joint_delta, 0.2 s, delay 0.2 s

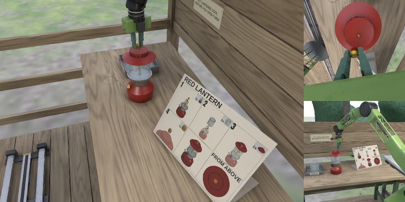R joints -4 41 81 0 58 -72, 958 60 298, 0 0 -100, 97 -24 0, 22. Torso joints 632. Camera 368 -642 800, 52 54 -66, 72 -69 0

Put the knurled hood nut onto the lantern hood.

R485516439501544429478
